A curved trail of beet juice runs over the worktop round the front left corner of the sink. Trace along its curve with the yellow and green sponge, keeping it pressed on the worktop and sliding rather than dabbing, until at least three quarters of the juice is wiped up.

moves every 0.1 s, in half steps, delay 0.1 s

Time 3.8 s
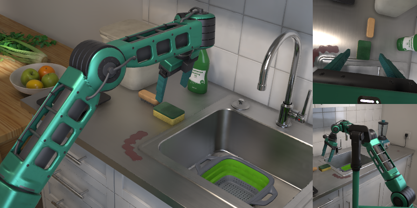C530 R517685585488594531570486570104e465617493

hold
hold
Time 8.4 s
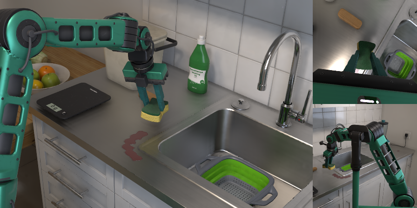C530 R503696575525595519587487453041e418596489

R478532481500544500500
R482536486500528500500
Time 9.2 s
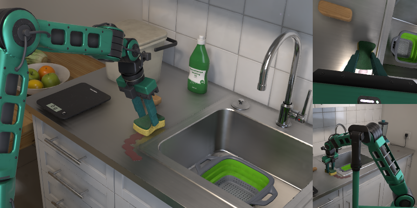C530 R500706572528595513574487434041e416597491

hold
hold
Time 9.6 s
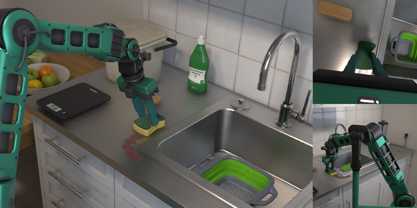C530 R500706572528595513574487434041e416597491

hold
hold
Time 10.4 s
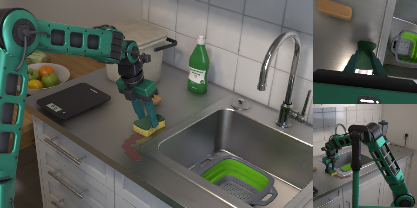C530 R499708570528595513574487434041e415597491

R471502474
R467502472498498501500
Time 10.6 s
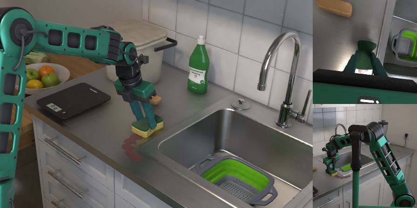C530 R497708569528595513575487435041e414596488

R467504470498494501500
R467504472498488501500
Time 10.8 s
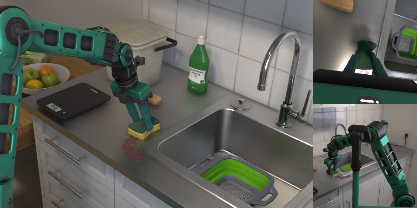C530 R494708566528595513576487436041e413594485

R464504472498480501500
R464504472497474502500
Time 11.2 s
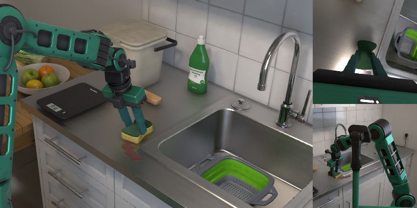C530 R489708560525595517585487449041e412590477

R472504466498468501500
R475504466498468501500
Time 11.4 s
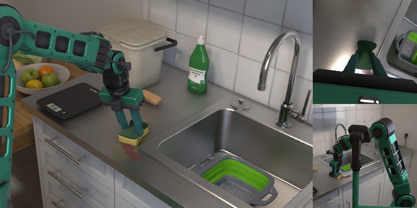C530 R486708557522595520590487459041e412589473

R475504464498468501500
R480504463498470501500
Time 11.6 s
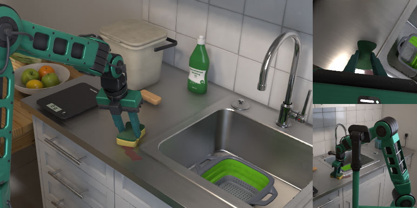C530 R484708554520595522594487470041e412587469

R482504459498470501500
R487504460498470501500
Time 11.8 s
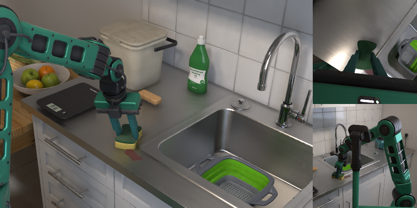C530 R483708550518595524597487480041e413586464

R490504457498468501500
R493504458498468501500
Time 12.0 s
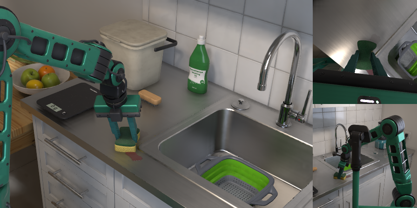C530 R482708545514595527599487493041e414585461

R499504458497468500500
R503504460497470500500
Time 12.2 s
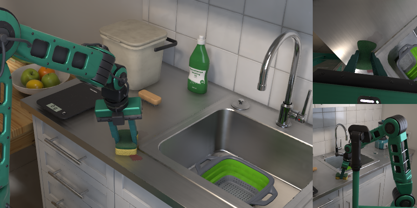C530 R482708542512595528599487502041e414584457

R507504460498470501500
R510504460498470501500
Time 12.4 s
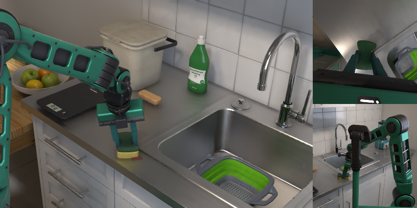C530 R484708538508595529598487515041e415584456

R514504462497468500500
R515504464497470500500
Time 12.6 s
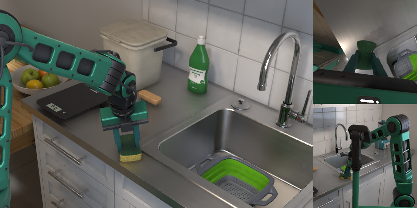C530 R485708535506595530596487524041e416584455

R518504464497470500500
R520502463497472500500
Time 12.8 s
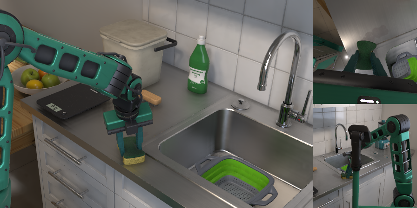C530 R487708532502595530593487533041e418584455

R521504464497476500500
R519504466498482501500
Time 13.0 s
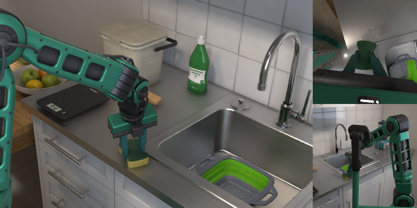C530 R489708529500595530590487542041e419584455

R514504469
R511502472
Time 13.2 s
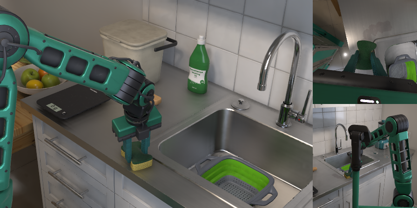C530 R491708526498595530588488545041e420584456

R506502478499500498500
R504504485
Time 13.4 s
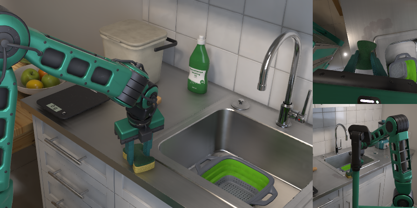C530 R492708524498595530588487545041e420584455

hold
R498504497497500500500
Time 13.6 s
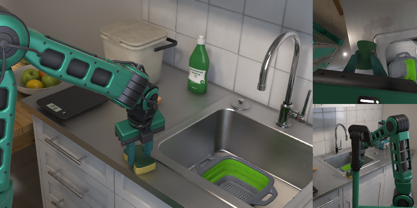C530 R492708523498595530588487546041e420584455

hold
hold
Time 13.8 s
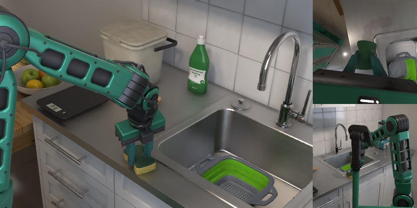C530 R492708523498595530588487546041e420584455

R497484502
R499468508
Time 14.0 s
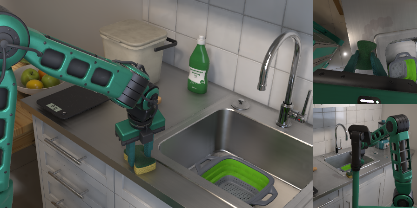C530 R492708523498596530588488546041e420584454

R505454526499498498500
R512450549500496500500
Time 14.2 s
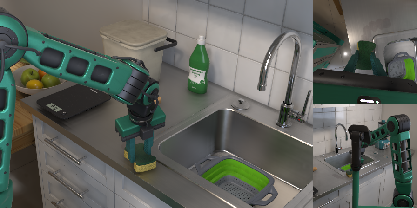C530 R493703525498596529588488546041e420584454

R520454573500492500500
R525460589500488500500
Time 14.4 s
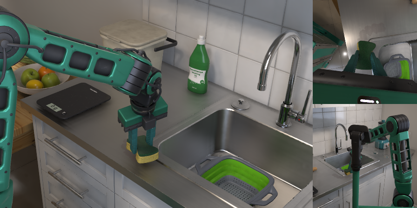C530 R495698532497596529587488548041e421585458

R528472597500486500500
R529480601500484500500
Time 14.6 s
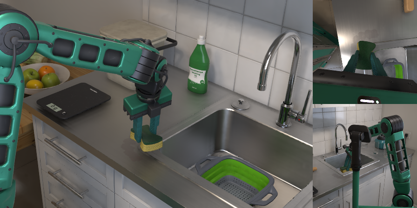C530 R498695542496596529584488553041e425588466

R530490603503482500500
R531494604504482499500e585560593
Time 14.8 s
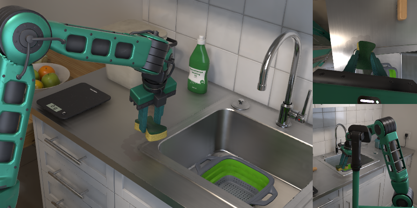C530 R501694553494596528581488558041e430592475

R530500600504484499500e589566585
R529508601504484499500
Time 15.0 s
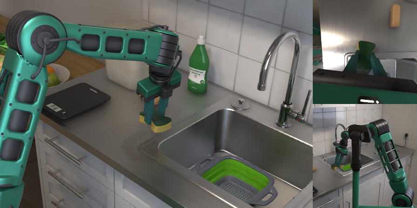C530 R504694563492596529577487563041e436597483

R532518599506484501500
R531526597506486501500
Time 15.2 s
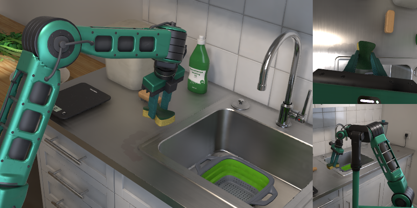C530 R508696573490595529573487567041e444603489

R524532582504490502500
R516534561503494500500
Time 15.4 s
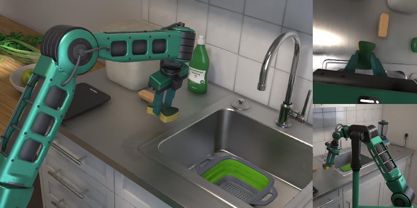C530 R510699582489595529571487570041e451610495

R509534538503496500500
R502532523
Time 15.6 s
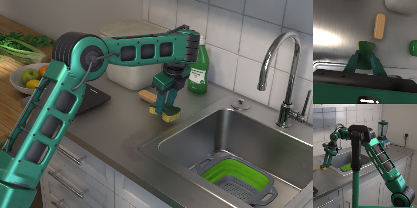C530 R512703587488595530570487571041e455614498

R500524510
R498516504
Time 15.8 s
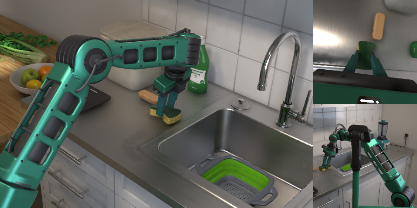C530 R512706588487595530569487571041e455615499

R497508502502500499500
hold
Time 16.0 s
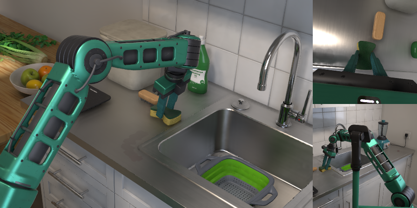C530 R512707588488594531569486571041e455615499

hold
hold
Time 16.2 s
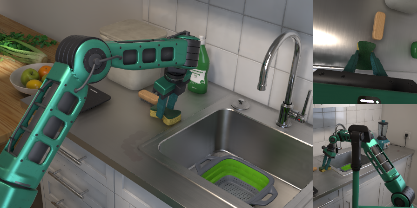C530 R512707588488594531569486571041e455615499

R496500498500500500540
R496498498500500500540
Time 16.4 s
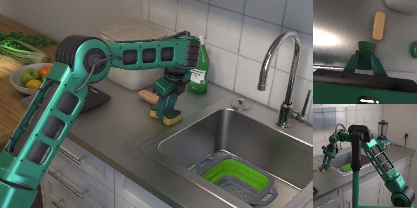C530 R512707588488594531569486571041e455615499

R498496497500500500540
R497496500499500498540
